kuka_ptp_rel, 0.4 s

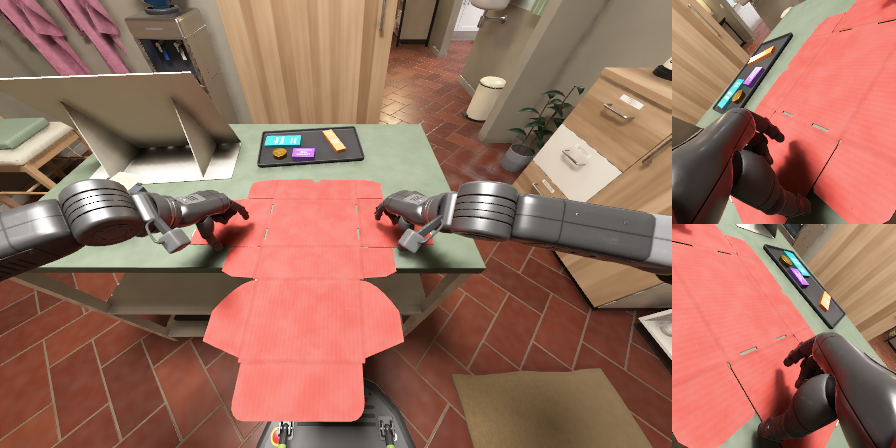R joints 96 56 -90 129 51 -58 53, 475 -120 33, 11 6 -99, 85 50 13, 50, tips 15 2 126, 15 91 126, 6 44 74, -10 41 65, -21 39 59. L joints 104 76 -100 127 66 -43 30, 474 241 33, 12 -7 -99, -86 49 -14, 50, tips 15 -2 126, 16 -91 126, 6 -43 74, -10 -40 65, -22 -39 59. Torso joints 170. Base. Head 0 41. Camera 169 1 442, 62 0 -78, 1 -100 0

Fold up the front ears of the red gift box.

R: PTP_REL {A1 -1.12, A2 -0.17, A3 -0.49, A4 -0.28, A5 -1.72, A6 0.70, A7 0.52}
R: GRIP(36.3)
R: SET_thumb({thumb_x 0.1, thumb_y 3.7, thumb_z -0.6})
R: SET_index({index_x 0.1, index_y -3.9, index_z -0.5})
R: SET_middle({middle_x 0.2, middle_y 0.0, middle_z -0.4})
R: SET_ring({ring_x 0.1, ring_y 0.0, ring_z -0.4})
R: SET_little({little_x -0.3, little_y 0.1, little_z -0.4})
L: PTP_REL {A1 2.43, A2 -0.72, A3 -4.28, A4 -0.31, A5 -1.68, A6 1.24, A7 1.29}
L: GRIP(57.1)
L: SET_thumb({thumb_x 0.0, thumb_y 5.6, thumb_z -1.3})
L: SET_index({index_x 0.0, index_y -6.4, index_z -1.5})
L: SET_middle({middle_x 0.0, middle_y 0.1, middle_z 1.0})
L: SET_ring({ring_x 0.1, ring_y -0.2, ring_z 1.1})
SET_torso({t1 -0.9})
